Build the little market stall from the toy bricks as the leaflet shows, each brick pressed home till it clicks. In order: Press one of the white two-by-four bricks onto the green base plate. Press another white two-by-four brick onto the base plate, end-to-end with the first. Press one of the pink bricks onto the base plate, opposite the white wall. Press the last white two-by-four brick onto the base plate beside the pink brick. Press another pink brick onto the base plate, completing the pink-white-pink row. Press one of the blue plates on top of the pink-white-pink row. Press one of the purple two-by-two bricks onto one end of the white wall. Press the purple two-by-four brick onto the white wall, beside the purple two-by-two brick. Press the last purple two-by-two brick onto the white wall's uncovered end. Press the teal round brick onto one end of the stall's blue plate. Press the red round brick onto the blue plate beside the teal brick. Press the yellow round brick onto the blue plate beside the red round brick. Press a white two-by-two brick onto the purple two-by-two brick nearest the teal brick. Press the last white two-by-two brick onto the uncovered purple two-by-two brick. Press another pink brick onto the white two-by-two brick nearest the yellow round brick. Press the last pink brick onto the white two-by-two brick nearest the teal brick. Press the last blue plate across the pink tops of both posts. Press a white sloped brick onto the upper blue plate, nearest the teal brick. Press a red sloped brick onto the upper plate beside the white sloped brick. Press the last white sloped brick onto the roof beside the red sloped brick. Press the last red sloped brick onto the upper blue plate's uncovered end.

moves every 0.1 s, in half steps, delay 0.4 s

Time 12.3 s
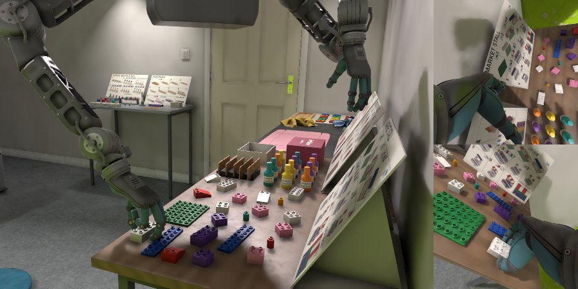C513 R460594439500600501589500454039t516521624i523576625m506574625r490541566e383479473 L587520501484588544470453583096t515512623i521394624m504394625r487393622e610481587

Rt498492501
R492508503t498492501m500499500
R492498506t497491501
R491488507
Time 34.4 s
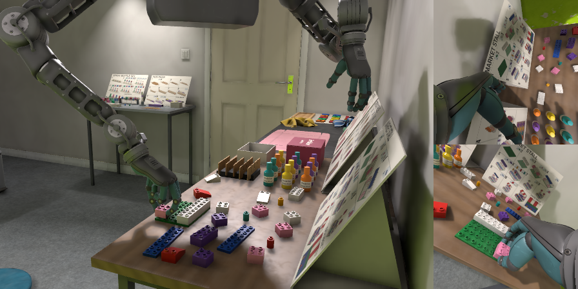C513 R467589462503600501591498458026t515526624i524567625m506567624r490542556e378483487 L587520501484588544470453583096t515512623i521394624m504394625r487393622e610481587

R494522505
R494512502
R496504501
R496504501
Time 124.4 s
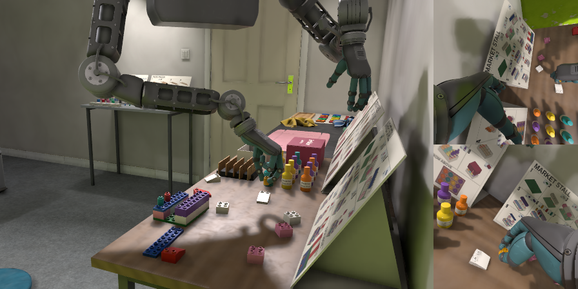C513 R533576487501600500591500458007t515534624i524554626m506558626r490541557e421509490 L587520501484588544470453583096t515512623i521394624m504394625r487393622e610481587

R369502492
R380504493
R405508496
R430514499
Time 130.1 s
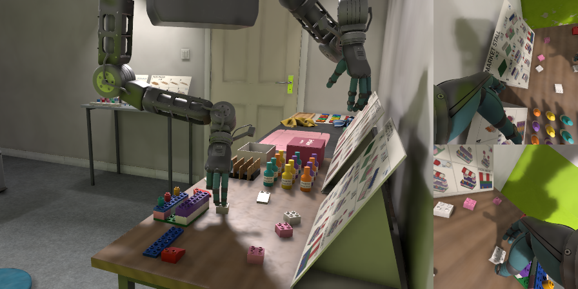C513 R505586475500600500484500401057t515510624i524582626m506582625r490540566e424513523 L587520501484588544470453583096t515512623i521394624m504394625r487393622e610481587

hold
R500516503501498502500t500513500i500488500m500488500
R499528506
R499530506500498500500t500512500i500487500m500488500
R502520503t500510500i500488500m500488500
R500510500t500509500i500494500m500494500
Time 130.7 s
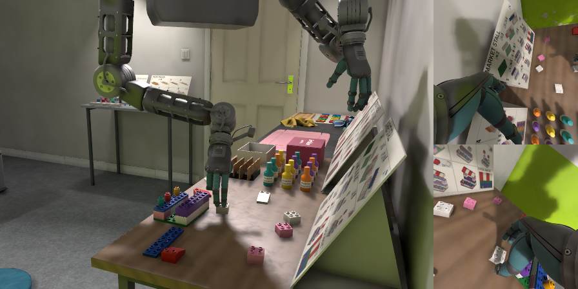C513 R505586475500600500484500401057t515510624i524582626m506582625r490540566e424513523 L587520501484588544470453583096t515512623i521394624m504394625r487393622e610481587

Rt500499499i500498499m500499499
Rt502513496i499493497m500495497r500500499
Rt503526491i498487495m499488494r500500497
R500492500t504535487i497483494m499484493
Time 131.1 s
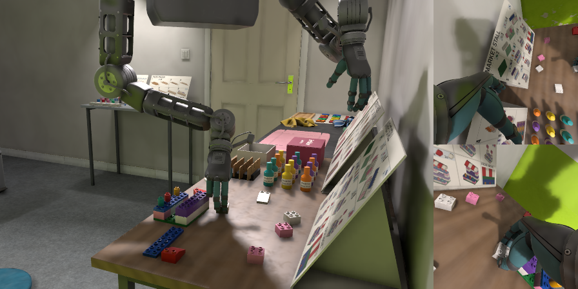C513 R505592476500600500485500401029t515524625i524568626m506568626r490540566e425513523 L587520501484588544470453583096t515512623i521394624m504394625r487393622e610481587

R500480500r500500497
R500458500i498482494m499484494r500500497
R496440498500494500500
R484438487500476500500r500500497e447492481
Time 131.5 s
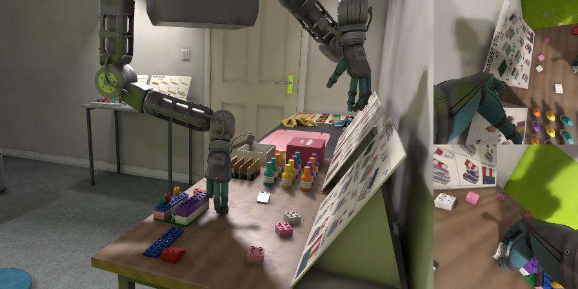C513 R505592476500600500485500401027t515524624i524566625m507567625r490540565e425513523 L587520501484588544470453583096t515512623i521394624m504394625r487393622e610481587

R469448476501456502500e418484458
R460468465498440501500r500501497e403476439
R459486464500434500500e402466430
R457498465500434500500e407458423
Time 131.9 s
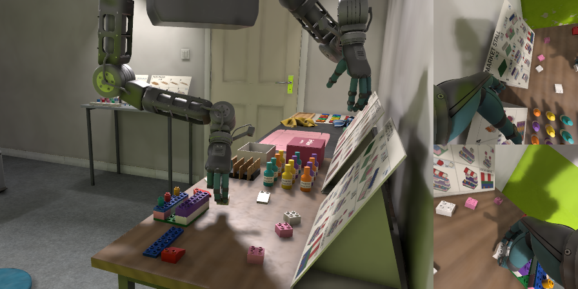C513 R505584476500600500487500401026t515525624i524566625m506566625r490541561e423513524 L587520501484588544470453583096t515512623i521394624m504394625r487393622e610481587

R457498465500434500500r500501498
R457500465501434502500
R459500464503434500500
R460500465502438499500
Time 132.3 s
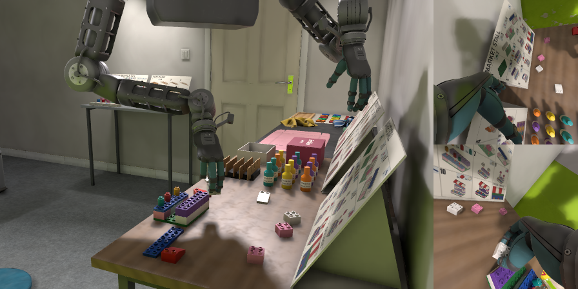C513 R498577470499600500525500403026t515525624i524565625m506566625r490541558e405508513 L587520501484588544470453583096t515512623i521394624m504394625r487393622e610481587

R462500468502442499500
R470502475503454500500
R478502479502464499500
R484504487500476500500
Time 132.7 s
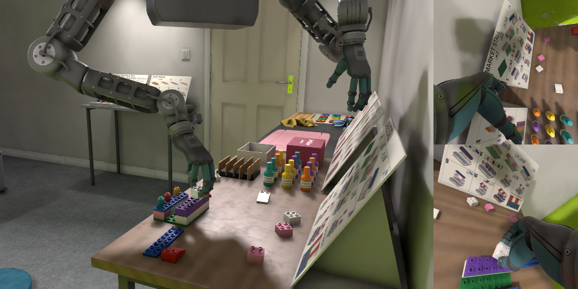C513 R489577463498600500566501425026t515525624i524565625m506566625r490542556e389497496 L587520501484588544470453583096t515512623i521394624m504394625r487393622e610481587

R488504491500484500500
R495504497
R498504497502496499500
hold
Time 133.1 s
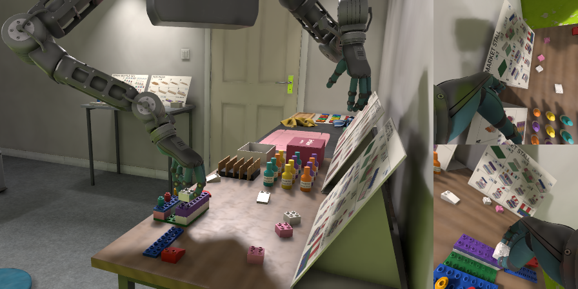C513 R483577457499600500588501452026t515525624i524565625m506566625r490542556e383486483 L587520501484588544470453583096t515512623i521394624m504394625r487393622e610481587

hold
hold
hold
hold
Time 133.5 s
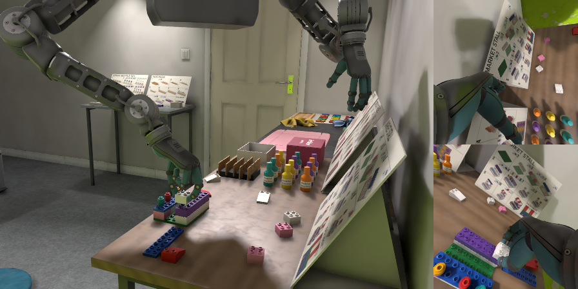C513 R481578456499600501591501459026t515525624i524565625m506566625r490542556e382484480 L587520501484588544470453583096t515512623i521394624m504394625r487393622e610481587

R502506499
R503510498500502500500
R503512498
R502510499
hold
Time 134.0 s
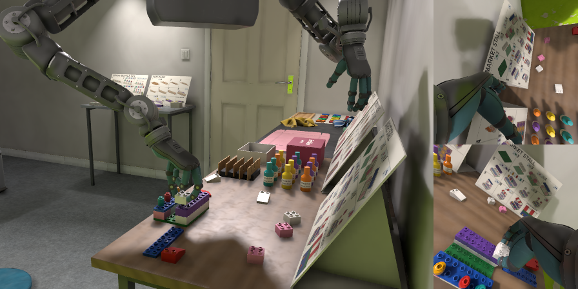C513 R481578456499600501591501459026t515525624i524565625m506566625r490542556e382483479 L587520501484588544470453583096t515512623i521394624m504394625r487393622e610481587

R500504500
hold
hold
hold
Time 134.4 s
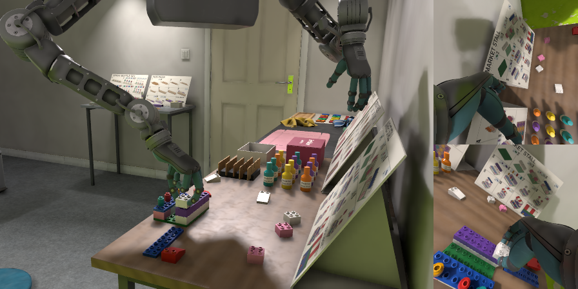C513 R481580455499600501591501458026t515525624i524565625m506566625r490542556e383485480 L587520501484588544470453583096t515512623i521394624m504394625r487393622e610481587

R498510501
R497516502
R495522504
R497526505
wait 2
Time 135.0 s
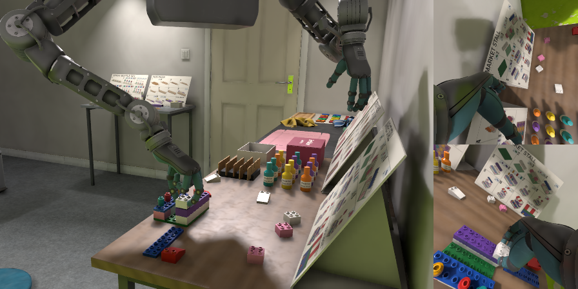C513 R481581455499600501591501458026t515525624i524565625m506566625r490542556e384485480 L587520501484588544470453583096t515512623i521394624m504394625r487393622e610481587

R495512504
R497506502
R498504501
hold
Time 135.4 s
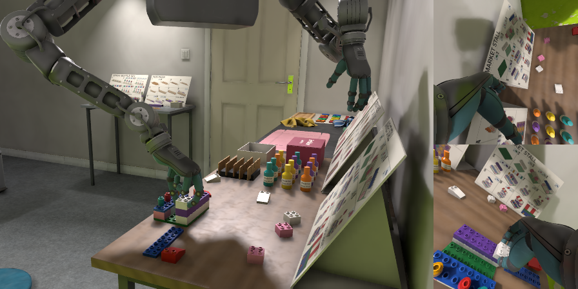C513 R482581455500600500591500458026t515524624i524564625m506565624r490542556e384486480 L587520501484588544470453583096t515512623i521394624m504394625r487393622e610481587

hold
R498504501t502518495i498491498m500492497
R500502500t500501500i500499500m500499500
R500496500t500498500i500502500m500502500
R503488500t500496500i500504500m500504500
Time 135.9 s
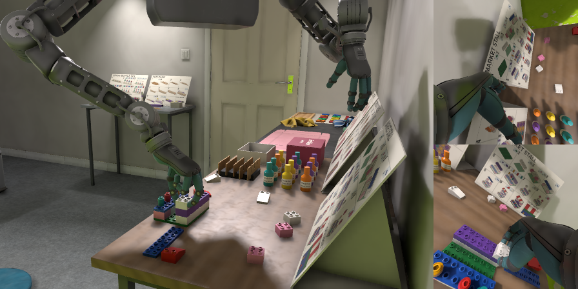C513 R482581455500600501591501458026t515524624i524565625m506565624r490542556e384486480 L587520501484588544470453583096t515512623i521394624m504394625r487393622e610481587

R511470501500498500500t500492500i500511500m500511500r500499503
R527456502500492500500t501485499i500516500m500516500r500499505e503486475
R562464505500480500500t501490500m500512500r500499506e532498457
R596482509500468500500t500496500m500506500r500499506
R625494513500460500500r500499505
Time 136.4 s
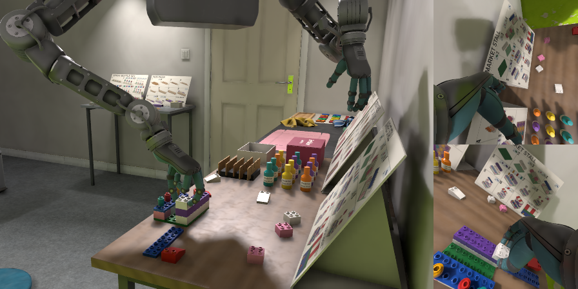C513 R482580455499600501591501458033t514521624i524568625m506569625r490542556e384485480 L587520501484588544470453583096t515512623i521394624m504394625r487393622e610481587

R631500514500456500500
R632500513500454500500r500500502
R634500512500456500500
R635498513500456500500
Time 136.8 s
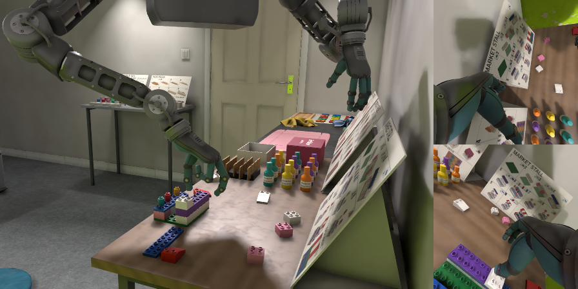C513 R497574457499600501596501474058t515510624i524583625m506582625r490540563e390485472 L587520501484588544470453583096t515512623i521394624m504394625r487393622e610481587

R634502514500456500500
R621512512500460500500i499500500
R603526511499466498500
R563542506499478498500
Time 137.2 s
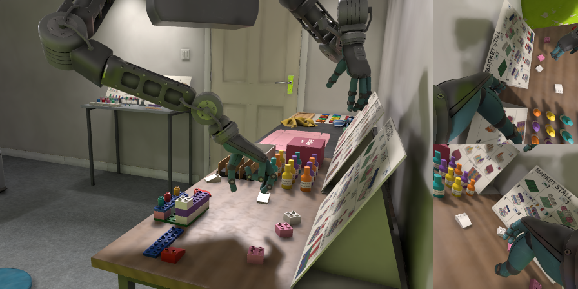C513 R524574459499600500600501505058t515510624i524583625m506582625r490540566e415489460 L587520501484588544470453583096t515512623i521394624m504394625r487393622e610481587

R527554505
R503548500500498500500
R500534500
R500518500
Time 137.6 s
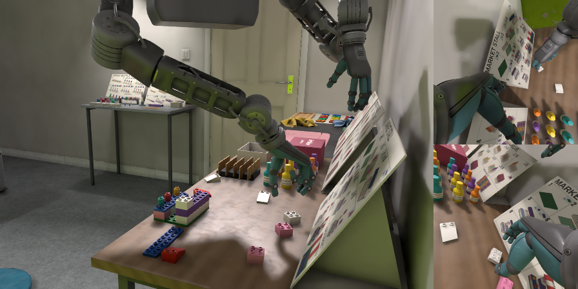C513 R548577461499600500595501532058t515510624i523583625m506582625r490540566e444488456 L587520501484588544470453583096t515512623i521394624m504394625r487393622e610481587

R500510500
hold
R500502500
hold
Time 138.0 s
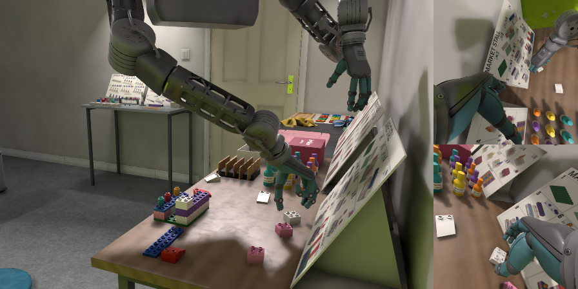C513 R549586462499600500594501534058t515510624i523583625m506582625r490540566e452491461 L587520501484588544470453583096t515512623i521394624m504394625r487393622e610481587

hold
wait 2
R499514496t500512500i500488500m500489500
R497528492502502499500t500513500
R498528494t500512500i500488500m500488500
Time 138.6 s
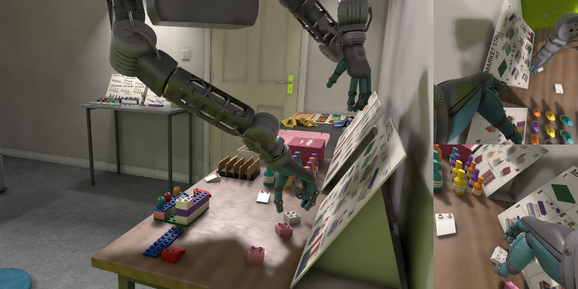C513 R549587462499600500594501534058t515510624i523583625m506582625r490540566e452492462 L587520501484588544470453583096t515512623i521394624m504394625r487393622e610481587

R498518497t500510500i500488500m500489500
R502508499t500509500m500490500
Rt501500500i501500500m501500500
Rt501513496i499497498m500497498r500500499
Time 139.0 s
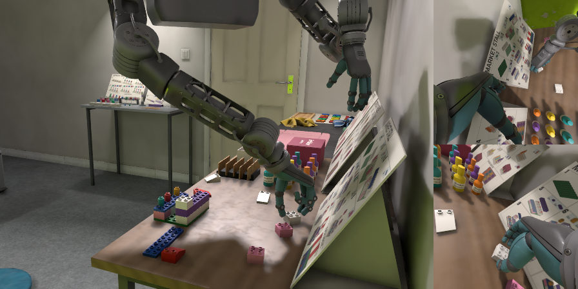C513 R549590461500600500594500533041t515519624i523574625m506574625r490540566e453493463 L587520501484588544470453583096t515512623i521394624m504394625r487393622e610481587

R497502500t503527491i498490496m500491495r500500497
R498494501t503534487i498484495m499485494
R500480500t503532488m499485494r500500497
R499458498t503533487i498481494m499483493r500500497e480478468
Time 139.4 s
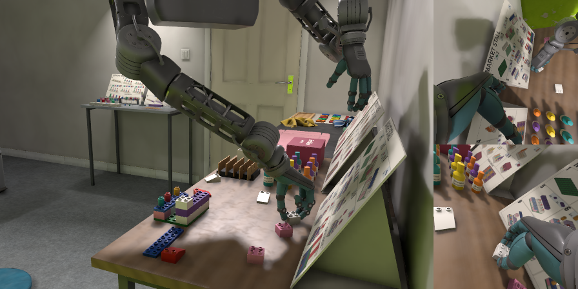C513 R549592461500600500594500533029t515523625i524567626m506567625r490540566e455494465 L587520501484588544470453583096t515512623i521394624m504394625r487393622e610481587

R493440501500502500500
R459436509500514500500i497482494r500500497
R422448523501528502500
R389470534501540502500t504533487r500501497e357510506
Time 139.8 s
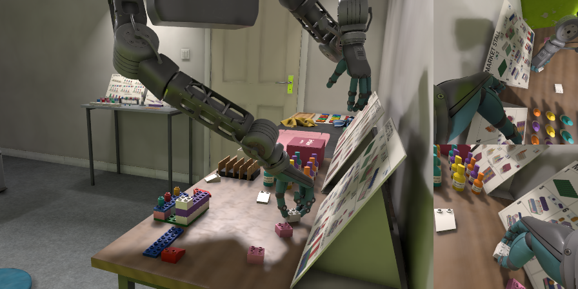C513 R549589461500600500594500533026t515527624i524567625m506567625r490540562e453493464 L587520501484588544470453583096t515512623i521394624m504394625r487393622e610481587

R376490539502546499500
R370500541502550499500
R367502538500550500500r500501498
R375502535500546500500
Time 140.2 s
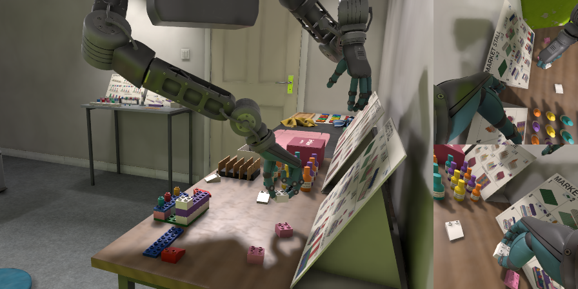C513 R538578463499600500598501520026t514526624i523567625m506567625r490540559e439488455 L587520501484588544470453583096t515512623i521394624m504394625r487393622e610481587

R385504532500542500500
R406504526500536503500
R428504521500528503500
R451504513500518500500
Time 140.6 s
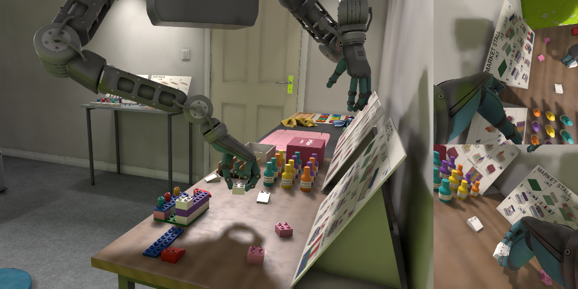C513 R512577472500600500599500486026t515526624i523567625m506567625r490542556e408494469 L587520501484588544470453583096t515512623i521394624m504394625r487393622e610481587

R468504508500510500500
R484504505500506500500
R492506503
hold
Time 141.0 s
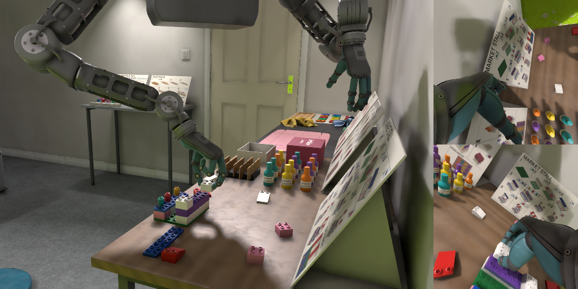C513 R494577477500600500593501464026t515526624i523567625m506567625r490542556e389493484 L587520501484588544470453583096t515512623i521394624m504394625r487393622e610481587

hold
hold
hold
hold
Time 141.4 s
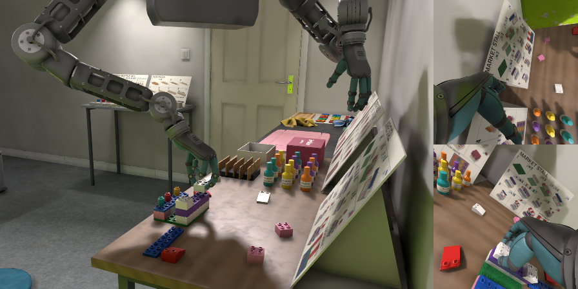C513 R491578478500600501592500460026t515526624i523567625m506567625r490542556e386492488 L587520501484588544470453583096t515512623i521394624m504394625r487393622e610481587

R501504502500502500500
R501506502
R501508502
R500510500
R500508500
R500504500
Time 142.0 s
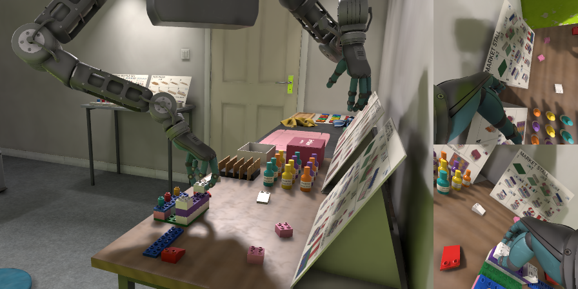C513 R491578478500600501591500460026t515526624i523567625m506567625r490542556e386492488 L587520501484588544470453583096t515512623i521394624m504394625r487393622e610481587

R500502500
hold
hold
R498510501
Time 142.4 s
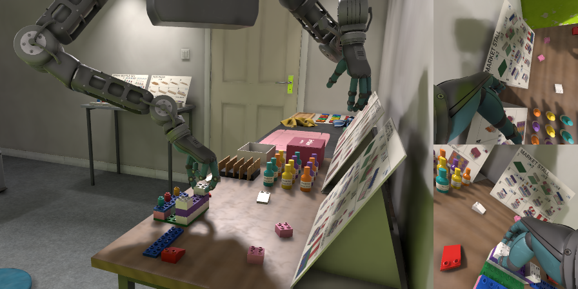C513 R491580478500600501591500459026t514526624i523567625m506567625r490542556e387493489 L587520501484588544470453583096t515512623i521394624m504394625r487393622e610481587

R498516501
R498522504
R497524505
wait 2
R497512502
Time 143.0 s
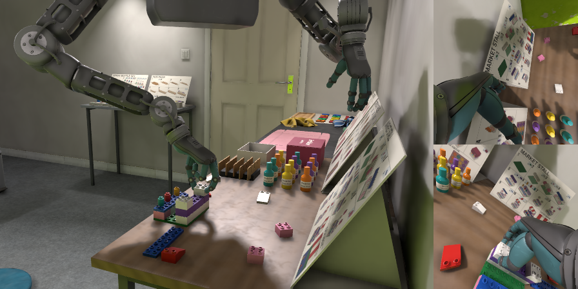C513 R491581478500600501591500459026t514526624i523567625m506567625r490542556e387493489 L587520501484588544470453583096t515512623i521394624m504394625r487393622e610481587

R498506501
R498504501
R498506501500500500500
R498506501
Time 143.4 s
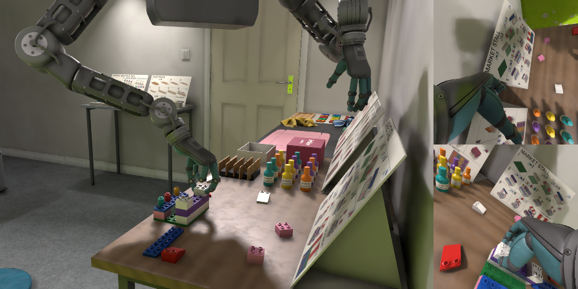C513 R491581478501600500591500459026t514526624i523566624m506566624r490542556e387493490 L587520501484588544470453583096t515512623i521394624m504394625r487393622e610481587

hold
Rt503526492i499487497m499488496r500501500
R498504501t501509498i500496499m500496499
R500502500t500499500i500501500m500501500r500499500
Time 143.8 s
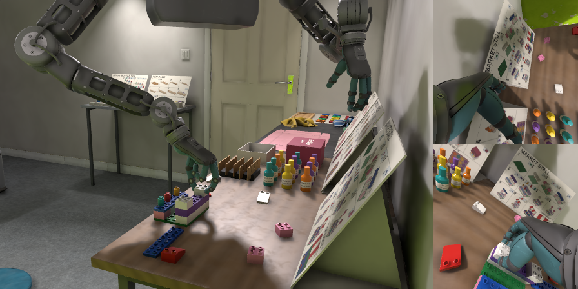C513 R491581478500600500591500459026t514526624i523566625m506566624r490542556e387493489 L587520501484588544470453583096t515512623i521394624m504394625r487393622e610481587

R500496500t500497500i500503500m500503500r500499500e501496492
R500488500t500496500i500505500m500505500
R505470491t501485499i500517500m500517500r500499504
R513458474500498500500t501487500i500513501m500513501r500499507
R527464441500494500500t500492500i500509500r500499508
R543480410500492500500r500499506
R556492387500490500500
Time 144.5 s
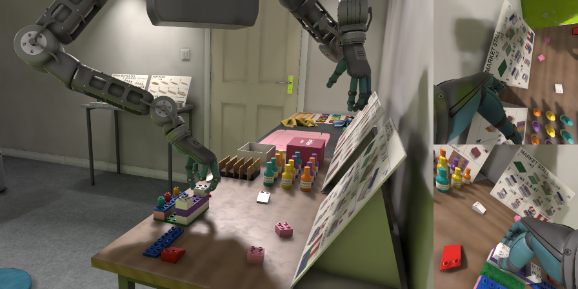C513 R491580478500600500591500459033t514522624i523569625m506570624r490542556e387492488 L587520501484588544470453583096t515512623i521394624m504394625r487393622e610481587

R560496382500488500500
R559498377500488500500r500500501
R560498376500488500500t501500500e578476418
R560498376500488500500e585470420
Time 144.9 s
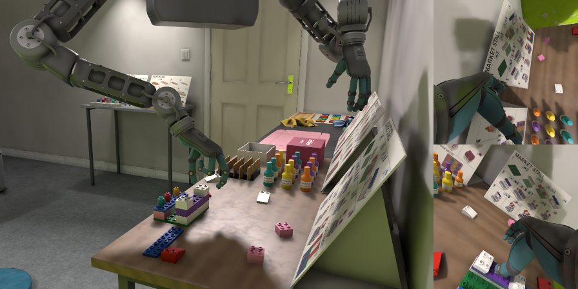C513 R495574470500600500592500462058t515510624i523582625m506582625r490541563e390491480 L587520501484588544470453583096t515512623i521394624m504394625r487393622e610481587

R559500377498490501500e590470429
R553514390500490500500
R545526406500492500500
R529542439
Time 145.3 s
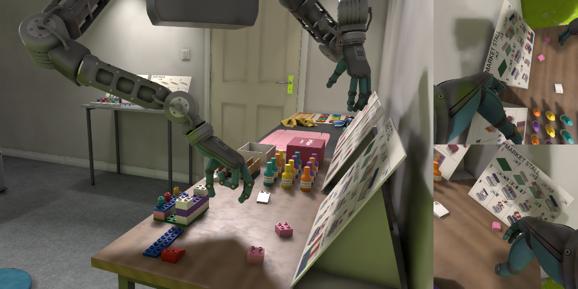C513 R509573442500600500595500470058t515510624i523583625m506583625r490540566e405488463 L587520501484588544470453583096t515512623i521394624m504394625r487393622e610481587

R513554474500498500500
R500552497
R498536501
R500520500
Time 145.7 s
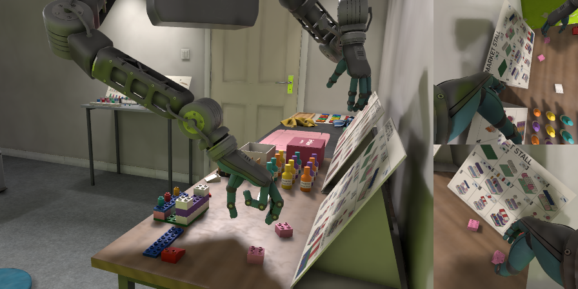C513 R520576418500600500597500477058t515510624i523583625m506583625r490540566e424483452 L587520501484588544470453583096t515512623i521394624m504394625r487393622e610481587

R500510500
R500504500
hold
hold
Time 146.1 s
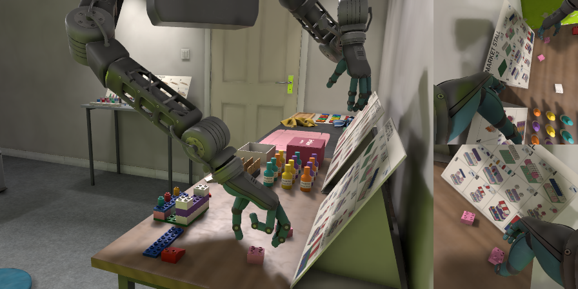C513 R521585415500600500598501478058t515510624i523583625m506583625r490540566e432487454 L587520501484588544470453583096t515512623i521394624m504394625r487393622e610481587

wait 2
R497516500t500513500i500488500m500488500
R497532500499500498500
R498532501t500512500i500488500m500488500
R498520501t500510500i500488500m500488500
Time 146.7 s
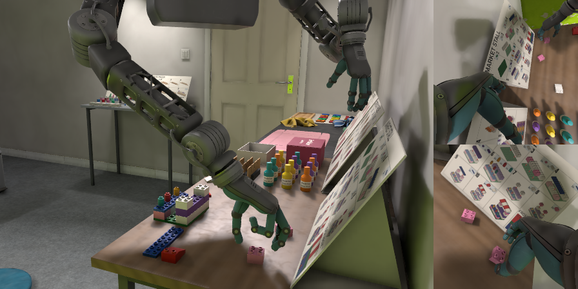C513 R521586415500600500598500478058t515510624i523583625m506583625r490540566e433487454 L587520501484588544470453583096t515512623i521394624m504394625r487393622e610481587

R499510498t500509500i500493500m500495500
Rt500499500i500499500m500499499
Rt501513496i499496498m500495497r500500499
R497502500t502525491i498489496m500488495r500500497
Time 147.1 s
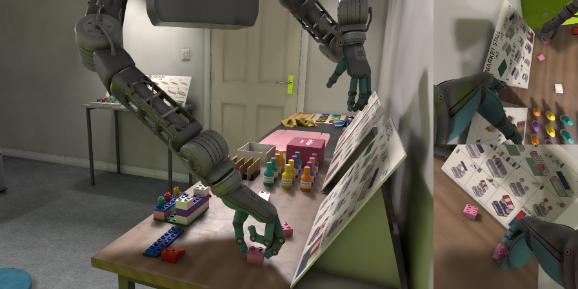C513 R521591415500600500598500478032t515523624i523570625m506569626r490540566e436490457 L587520501484588544470453583096t515512623i521394624m504394625r487393622e610482587

R500492500t503534486i498483494m499483493
R500480500t503532488r500500497
R500458500t503532488i498482495m499482493r500500497
R497438502i498482494e458464469
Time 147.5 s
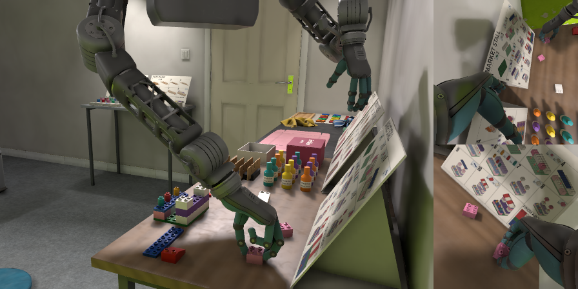C513 R521592415500600500598500478027t515525624i524567625m506567625r490540565e437490457 L587520501484588544470453583096t515512623i521394624m504394625r487393622e610481587

R489418519t503533487r500500497e435456470
R479414542501502502500e418464483
R461444579501506502500r500501497
R450478608500510500500
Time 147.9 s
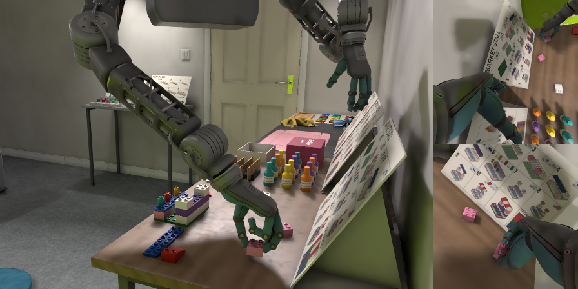C513 R521586415500600499598500478026t515526624i523567625m506566625r490540561e433488455 L587520501484588544470453583096t515512623i521394624m504394625r487393622e610482587

R443498624502512499500
R441502625502512499500r500501499
R441502623500510500500
R441502623501510502500
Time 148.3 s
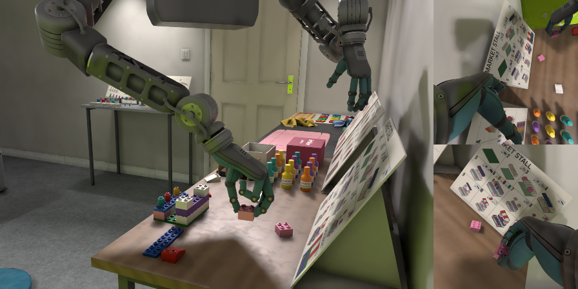C513 R515572426500600499597500475026t515526624i524566625m506566625r490541558e418482452 L587520501484588544470453583096t515512623i521394624m504394625r487393622e610482587

R445502615501510502500r500501499
R449504604500510500500
R458504586500508500500e460500552
R469502568500506500500
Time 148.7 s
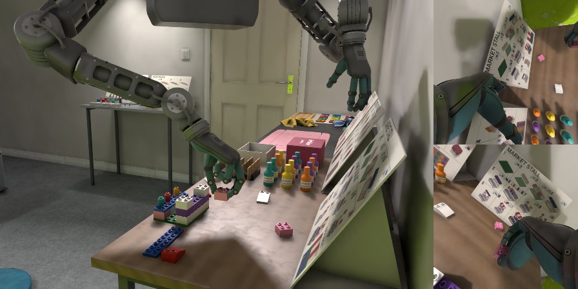C513 R503572452500600499595500468026t515526624i524566625m506566625r490542557e399487466 L587520501484588544470453583096t515512623i521394624m504394625r487393622e610482587

R481502543
R487504528
R491506515
R498504507500502500500
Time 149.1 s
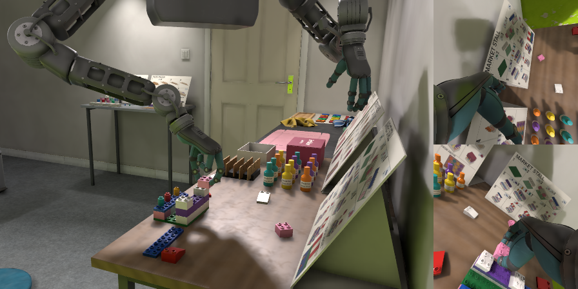C513 R493572473500600500592500462026t515526624i524566625m506566625r490543556e388489480 L587520501484588544470453583096t515512623i521394624m504394625r487393622e610481587

R500504503
hold
hold
hold
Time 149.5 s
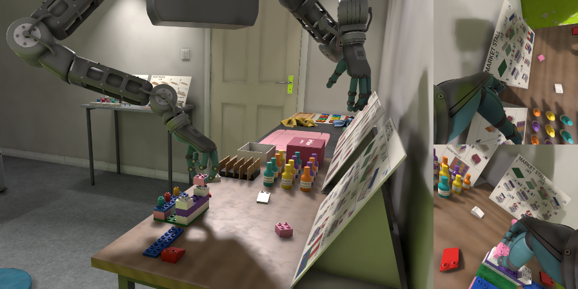C513 R491573478500600499592500461026t515526624i524566625m506566625r490543556e385489484 L587520501484588544470453583096t515512623i521394624m504394625r487393622e610481587

hold
R500502500500498500500
R500504500500496497500
R500506500
R500508500500498500500
R501508502
